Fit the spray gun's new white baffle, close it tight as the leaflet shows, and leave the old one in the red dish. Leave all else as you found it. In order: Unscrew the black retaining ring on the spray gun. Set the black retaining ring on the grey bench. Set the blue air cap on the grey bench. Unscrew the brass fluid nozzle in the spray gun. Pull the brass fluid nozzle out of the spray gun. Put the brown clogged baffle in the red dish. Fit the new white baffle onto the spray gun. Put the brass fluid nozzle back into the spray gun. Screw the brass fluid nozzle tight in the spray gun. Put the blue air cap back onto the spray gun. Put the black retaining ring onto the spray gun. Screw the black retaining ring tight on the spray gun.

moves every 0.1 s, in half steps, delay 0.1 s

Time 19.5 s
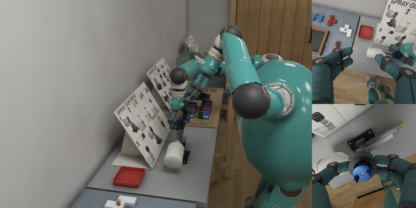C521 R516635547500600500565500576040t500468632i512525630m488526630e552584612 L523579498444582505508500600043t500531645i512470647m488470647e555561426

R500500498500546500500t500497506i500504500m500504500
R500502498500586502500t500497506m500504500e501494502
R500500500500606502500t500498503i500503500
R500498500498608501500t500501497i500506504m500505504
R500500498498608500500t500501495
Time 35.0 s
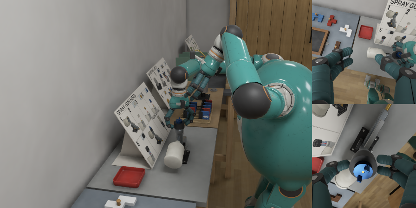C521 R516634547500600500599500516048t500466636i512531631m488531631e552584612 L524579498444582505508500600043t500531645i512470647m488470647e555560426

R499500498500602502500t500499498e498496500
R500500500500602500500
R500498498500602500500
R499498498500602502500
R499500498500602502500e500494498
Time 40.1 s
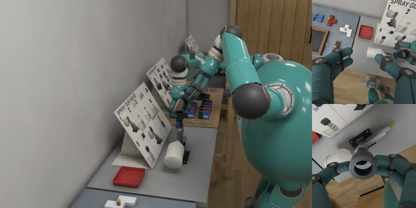C521 R518622550500600500572500570039t500469630i512525630m488526630e552577615 L523579498444582505508500600043t500531645i512470647m488470647e555561426

R540502553500550500500
R546510548500562500500
R551520535500566500500
R554530524499566498500
R551540509499566498500e507514529
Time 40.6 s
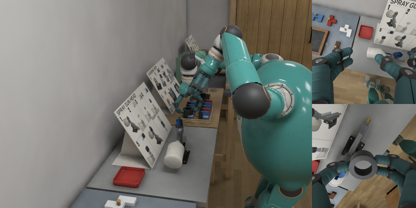C521 R530625561500600500597500523039t500469630i512525630m488526630e556580630 L523579498444582505509500600043t500531645i512470647m488470647e555561426

R545548495500568500500i500493497
R537552484500568500500
R531556477498566500500
R524558471498566500500
R517558465500566500500
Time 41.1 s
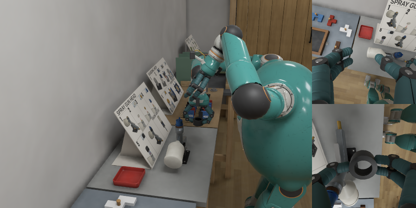C521 R540640557500600500592500462039t500469630i512525630m488525630e555586630 L523579498444582505508500600043t500531645i512470647m488470647e555561426

R511556464500568500500
R507556463498568500500
R501556461498566500500
R497556460498566500500e495530462
R494554459500566500500
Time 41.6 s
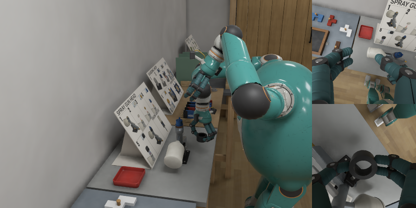C521 R541655547500600500552500415039t500469630i512525630m488525630e553595620 L523579498444582505508500600043t500531645i512470647m488470647e555561427

R492552459500564500500
R489554460498554501500
R488548464498538501500
R491540477500520500500
R496530491
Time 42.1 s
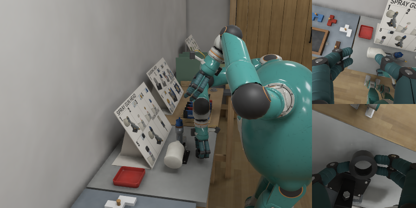C521 R538668537501600500513500401039t500469630i512525630m488525630e553604610 L523579498444582505508500600043t500531645i512470647m488470647e555561426

R500518498500502502500
hold
hold
hold
R500500502
R500504502
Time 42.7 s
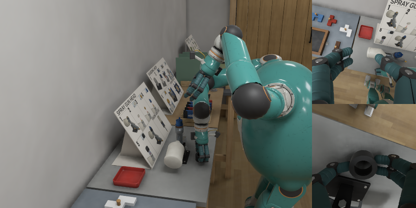C521 R538671537500600500512500401039t500469630i512525630m488525630e553605610 L523579498444582505508500600043t500531645i512470647m488470647e555561426

R500508500
R500508498
R498506500
R498506500
R500506500
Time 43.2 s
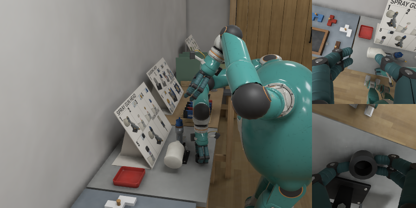C521 R538673537500600500512500401039t500469630i512525630m488525630e554606609 L523579498444582505508500600043t500531645i512470647m488470647e555561426

R500500500t500510498i500491496m500491497
Rt500517494i500486493m500486494
Rt500520492i500484492m500484493
Rt500520492
hold
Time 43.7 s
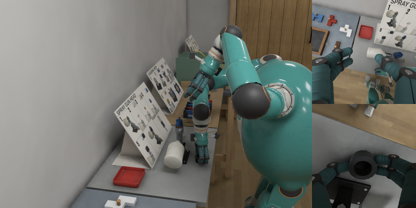C521 R538673537500600500512500401038t500469631i512525629m488525630e554606609 L523579498444582505508500600043t500531645i512470647m488470647e555561426

hold
R502500500500498500500t500518493i500485493m500486493
Rt500508497i500493497m500493497
R500500500t500499500i500500501m500500501
R500496500t500498500i500502500m500502500
R500484500500502500500t500497500i500503500m500503500
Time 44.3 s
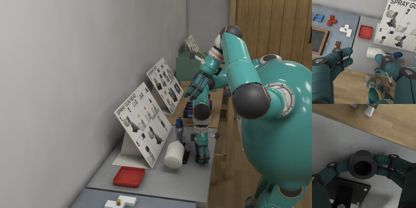C521 R538672537500600500513500401041t500467631i512526630m488526630e554606609 L523579498444582505508500600043t500531645i512470647m488470647e555561426

R500470500t500497501i500504500m500504500
R498450500500504500500t500495503i500508504m500508504
R498436501500508500500t500498502
R493418502500516500500t500500501
R488406505500524500500
